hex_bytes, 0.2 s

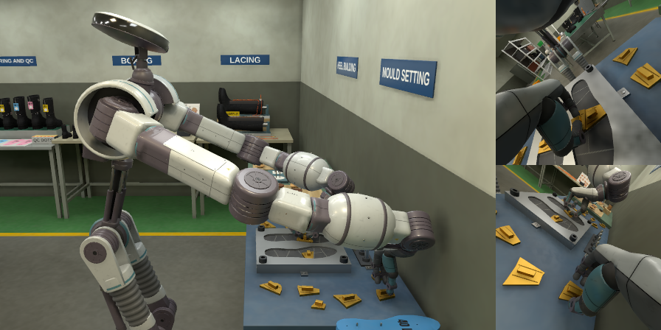R 415 682 1135, 1 100 0, -10 0 100, 38, tips 21 24 154, 34 85 155, 9 81 155. L 210 688 1459, -7 99 -15, 100 8 5, 0, tips 24 -43 133, 27 -71 135, 9 -55 79. Base. Camera 1547, 0 26 97, 100 1 0

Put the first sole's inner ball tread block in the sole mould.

800800800800800800CBE80085C8008017E78018007D38017FB8088167DC8C77F3FFF800800800800800800800800800800800800
